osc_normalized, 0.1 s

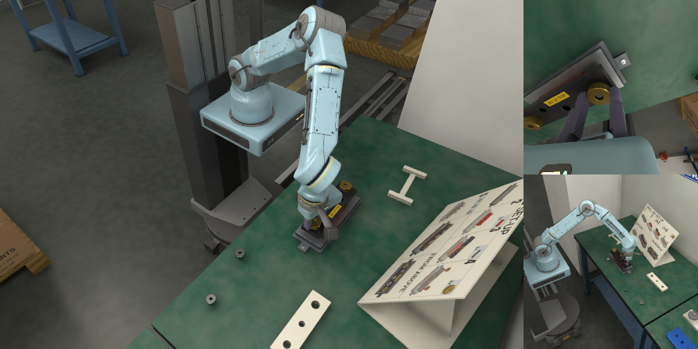R 526 -325 895, -2 1 -100, -30 -95 0, 31. Base. Camera 787 -809 1630, -45 53 -72, 78 63 -2

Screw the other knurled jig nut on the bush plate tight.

[-0.010, 0.006, 0.000, 0.001, -0.005, -0.174, -0.14, 0.000, 0.000, 0.000]
